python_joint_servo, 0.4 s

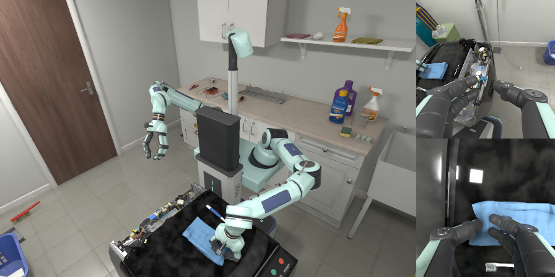R joints -48 -62 107 71 30 104 35, -560 -366 979, -1 26 -96, -7 96 26, 11, tips 0 -18 176, 15 16 178, -15 16 178. L joints -51 -47 82 114 57 78 17, -496 140 1189, -55 -29 -79, -28 95 -15, 30, tips 0 27 176, 15 -25 178, -15 -26 178. Torso joints 540. Camera -961 -733 1869, 59 60 -54, 69 -73 -6
right.servo_j([-0.832, -1.086, 1.862, 1.232, 0.529, 1.818, 0.619])
right.gripper.move(0.011)
right.move_thumb(0.000, -0.018, 0.176)
right.move_index(0.015, 0.016, 0.178)
right.move_middle(-0.015, 0.016, 0.178)
left.servo_j([-0.898, -0.812, 1.429, 1.982, 0.992, 1.357, 0.296])
left.gripper.move(0.030)
left.move_thumb(0.000, 0.027, 0.176)
left.move_index(0.015, -0.025, 0.178)
left.move_middle(-0.015, -0.026, 0.178)
torso.move(0.540)

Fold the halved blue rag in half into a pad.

right.servo_j([-0.827, -1.085, 1.864, 1.240, 0.531, 1.814, 0.611])
right.gripper.move(0.000)
right.move_thumb(0.000, -0.010, 0.177)
right.move_index(0.015, 0.009, 0.178)
right.move_middle(-0.015, 0.009, 0.178)
left.move_thumb(0.000, 0.027, 0.177)
left.move_middle(-0.015, -0.025, 0.178)
